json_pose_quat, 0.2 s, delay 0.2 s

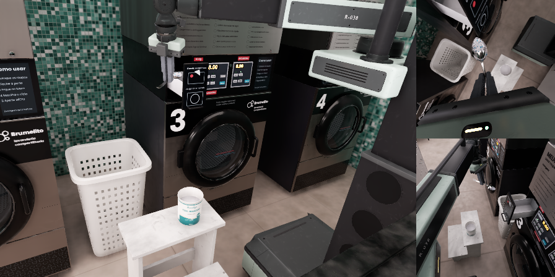R 401 637 1076, 21 -16 -96, -75 -66 -6, 7. Camera -522 1054 1331, 75 -50 -43, -52 -85 8
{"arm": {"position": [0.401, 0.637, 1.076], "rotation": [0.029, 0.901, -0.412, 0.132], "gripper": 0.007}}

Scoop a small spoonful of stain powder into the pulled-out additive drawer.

{"arm": {"position": [0.490, 0.646, 1.077], "rotation": [0.028, 0.858, -0.494, 0.138], "gripper": 0.000}}
